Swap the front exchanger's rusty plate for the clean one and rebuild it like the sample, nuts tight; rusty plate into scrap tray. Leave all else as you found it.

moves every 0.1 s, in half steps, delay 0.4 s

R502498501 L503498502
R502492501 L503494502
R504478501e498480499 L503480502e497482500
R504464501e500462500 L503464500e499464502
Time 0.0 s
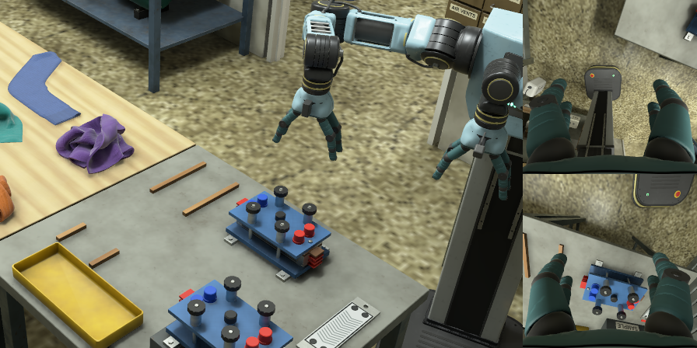C536 R550740615500600500592500460112t519434631i519566631m481566631r481434631e562702689 L628726571500600500408500540112t519566631i519434631m481434631r481566631e702685556

R504456501e500452500 L504456501e499454502
R503462502e500460500 L504462501e497462500
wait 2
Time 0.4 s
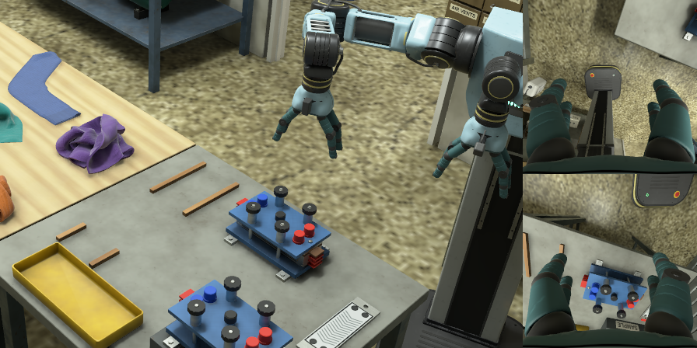C536 R550738615500600500592500460112t519434631i519566631m481566631r481434631e562701689 L628724571500600500408500540112t519566631i519434631m481434631r481566631e702684556

hold
hold
hold
hold
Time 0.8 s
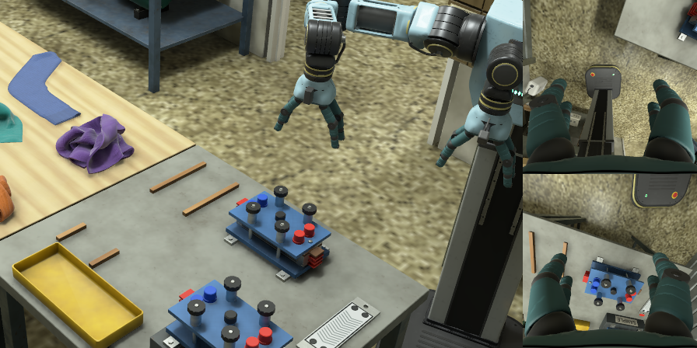C536 R550732615500600500592500460112t519434631i519566631m481566631r481434631e562694689 L628718571500600500408500540112t519566631i519434631m481434631r481566631e702677556

B502498498
B506491494
B512482488
B519473482
B524465477
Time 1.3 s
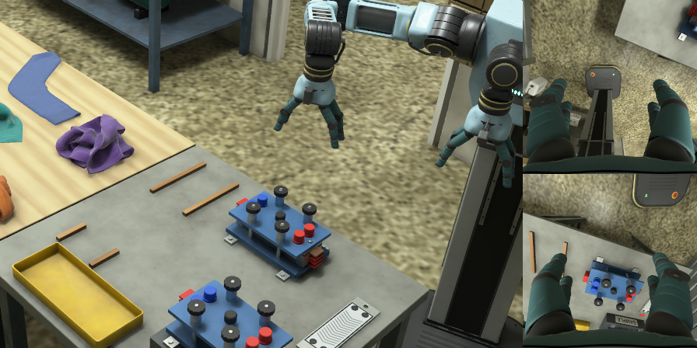C536 R550732615500600500592500460112t519434631i519566631m481566631r481434631e562694689 L628718571500600500408500540112t519566631i519434631m481434631r481566631e702677556

B529458472
B532453468
B535449465
B536446464
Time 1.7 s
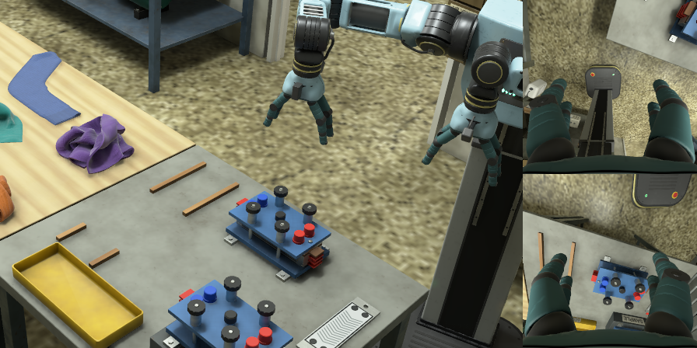C536 R542732618500600500590500457112t519434631i519566631m481566631r481434631e555694691 L619718571500600500410500543112t519566631i519434631m481434631r481566631e691677554

B537444463
B537444463
B536446464
B534450466
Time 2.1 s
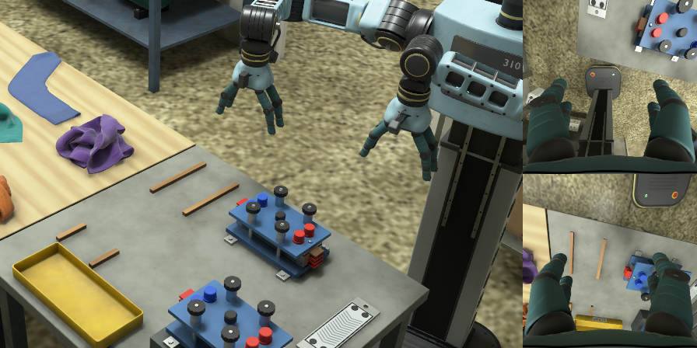C536 R514732628500600500586500449112t519434631i519566631m481566631r481434631e535694700 L586718574500600500414500551112t519566631i519434631m481434631r481566631e657677550

B531455469
B527461473
B522468478
B517476484
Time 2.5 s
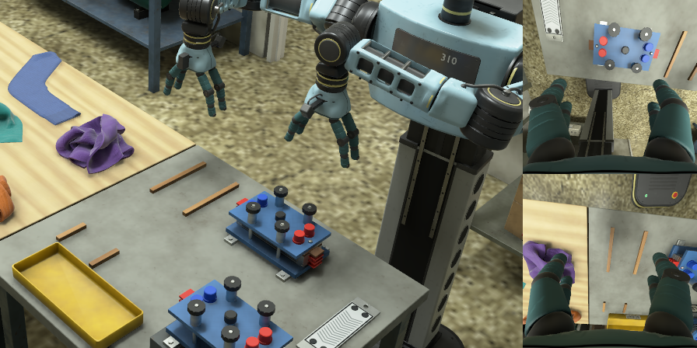C536 R483733643500600500580500439112t519434631i519566631m481566631r481434631e513695712 L548718582501600500420500561112t519566631i519434631m481434631r481566631e617677550

B511485490
B505493496
hold
hold
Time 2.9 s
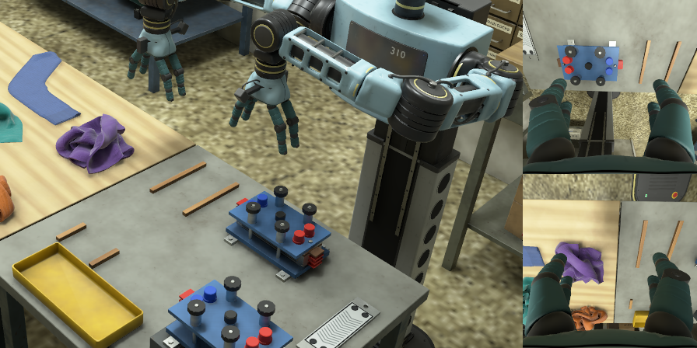C536 R462733657500600500574500433112t519434631i519566631m481566631r481434631e497695723 L522718590501600500426500567112t519566631i519434631m481434631r481566631e588677552

hold
hold
hold
hold
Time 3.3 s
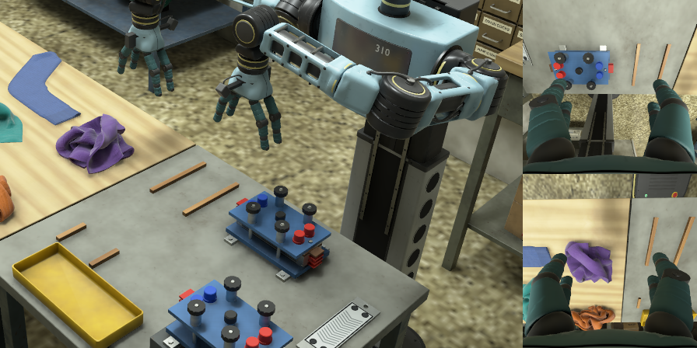C536 R457732660500600500573500432112t519434631i519566631m481566631r481434631e493694725 L516718592500600500427500568112t519566631i519434631m481434631r481566631e582677553

hold
hold
R517510498500498500500t500511500i500490500m500490500r500510500 L518506486500514500500
R531526493500496500500t500512500i500488500m500488500r500512500 L533516470500528500500
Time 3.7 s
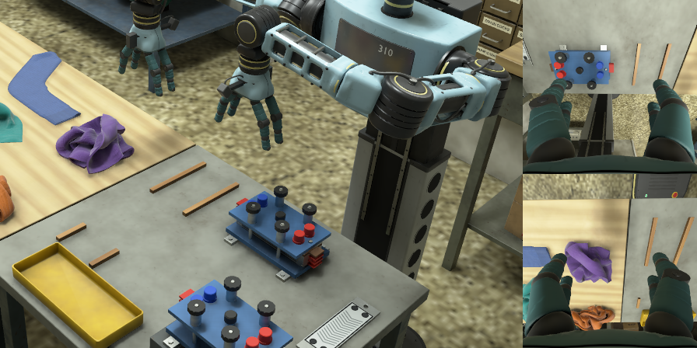C536 R457732660500600500573500432112t519434631i519566631m481566631r481434631e493694725 L516718592500600500427500568112t519566631i519434631m481434631r481566631e581677553

R558544482500492500500t500511500i500489500m500489500r500511500 L559528445500552500500
R575552473499492502500t500510499i500490499m500490499r500510499 L574534428502564501500
R563538475t500511500i500489500m500489500r500511500 L561526441500552500500
R536518487500496500500t500511500i500489500m500489500r500511500e501518498 L535514469500528500500
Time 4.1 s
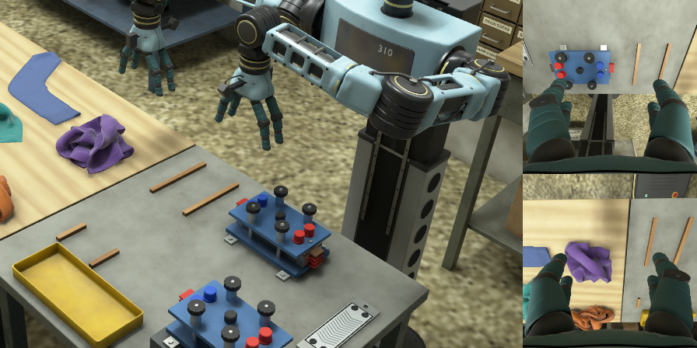C536 R458733659500600500573500432112t519436631i519564631m481564631r481436631e494695725 L517718591500600500428500570112t519566631i519434631m481434631r481566631e582677553

R511506499t500512500i500489500m500489500r500511500e499528494 L512504491
Rt500512500i500489500m500489500r500511500e499536492
Rt500511500i500489500m500489500r500511500e499538489
Rt500511500i500489500m500489500r500512500e500548484
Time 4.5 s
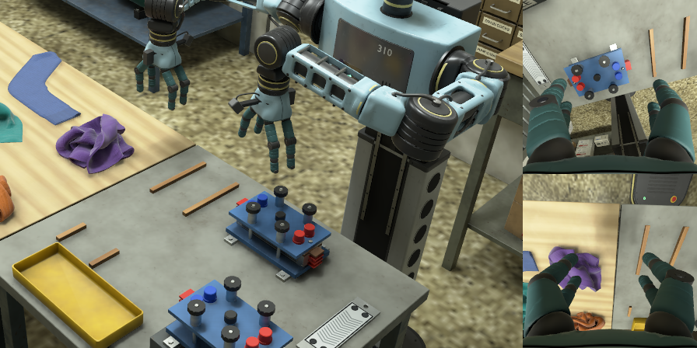C536 R468741656499600500576501435083t519452631i519550631m481550631r481450631e495697727 L527724581499600500454499589112t519566631i519434631m481434631r481566631e593682543

R521502486500498500500t500505500i500489500m500489500r500511500e498548480 L521506483500514500500t500489500i500511500m500511500r500489500
R551516464500494500500t500504500i500495500m500495500r500505500e489520479 L548522451500542500500t500488500i500512500m500512500r500488500
R575524444500490500500 L568534429500564500500t500489500i500511500m500511500r500489500
R577518438500490500500t500506498i500493498m500493498r500507498e465430480 L572534424500566500500t500489499i500511499m500510499r500489499
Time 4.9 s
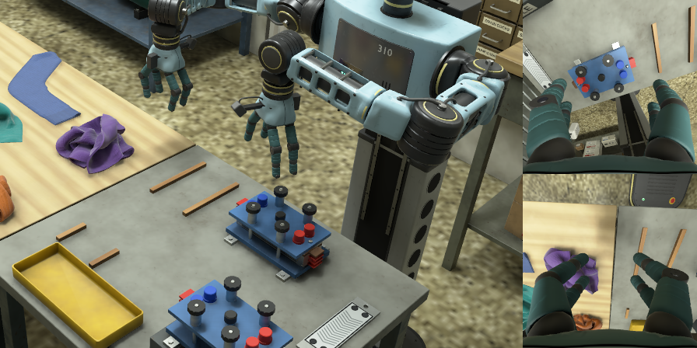C536 R469742656500600500576500436056t519466631i519538631m481538631r481462631e495703726 L528724580500600500458500591112t519566631i519434631m481434631r481566631e594682542

R567510444t500501500i500498500m500498500r500502500e465448473 L565532434500560500500t500489500i500511500m500511500r500489500
R558506449498494499500e473520456 L557530438500556500500t500488500i500511500m500511500r500489500
R565504437498492499500e474584423 L563534430500566500500t500488500i500512500m500512500r500488500
R579502419498488499500e474608391 L574540416498578499500t500488500i500511500m500511500r500488500
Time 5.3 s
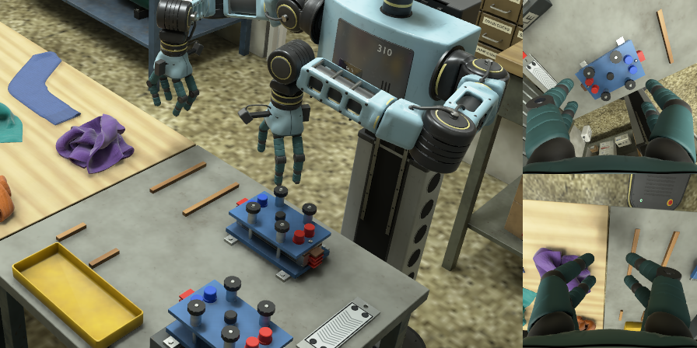C536 R475744651500600500578500438041t519472631i519529632m481529632r481471632e494707722 L534727574500600500477500597094t519555631i519445631m481445631r481556631e601685537

R589498407500486500500 L583546405498586499500t500488500i500511500m500511500r500489500
R594498401499486502500e482574361 L585548402498590499500t500490500i500512500m500512500r500488500
R592498402499486502500e484540365 L583548405500590500500t500495500i500510500m500510500r500494500
R591498406498488499500e486514372 L578544411500586500500t500496500i500505500m500505500r500495500
